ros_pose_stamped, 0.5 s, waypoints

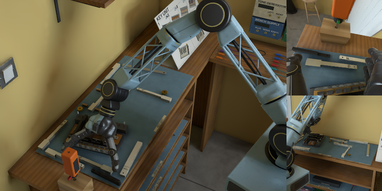R 639 445 64, -12 66 -74, 95 29 11, 152, tips 0 -105 168, 30 103 171, 0 103 171, -30 103 171. Camera -124 1021 1223, 49 -57 -67, -76 -65 0
pose: {position: {x: 0.6390, y: 0.4445, z: 0.0644}, orientation: {x: -0.538, y: -0.764, z: -0.251, w: 0.254}}
gripper: {position: 0.1523}
thumb: {thumb_x: 0.0000, thumb_y: -0.1046, thumb_z: 0.1682}
index: {index_x: 0.0303, index_y: 0.1029, index_z: 0.1706}
middle: {middle_x: 0.0000, middle_y: 0.1029, middle_z: 0.1706}
ring: {ring_x: -0.0303, ring_y: 0.1028, ring_z: 0.1709}

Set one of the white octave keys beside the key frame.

pose: {position: {x: 0.6400, y: 0.4456, z: 0.0535}, orientation: {x: -0.539, y: -0.762, z: -0.252, w: 0.255}}
thumb: {thumb_x: 0.0000, thumb_y: -0.1054, thumb_z: 0.1687}
index: {index_x: 0.0303, index_y: 0.1034, index_z: 0.1707}
middle: {middle_x: 0.0000, middle_y: 0.1035, middle_z: 0.1707}
ring: {ring_x: -0.0303, ring_y: 0.1029, ring_z: 0.1708}
